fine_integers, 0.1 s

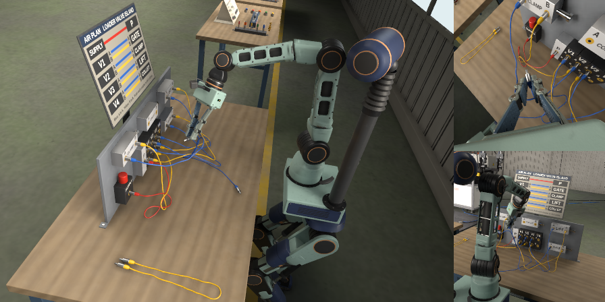R 485 105 249, 28 39 -88, 82 -57 1, 12. Base. Camera 274 1144 955, 6 -81 -59, -98 -15 11
48504,10481,24868,-25179,-13234,-6480,1240,0,0,0

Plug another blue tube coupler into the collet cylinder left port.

50117,9310,26968,-27160,-10175,-6995,0,1,2,1
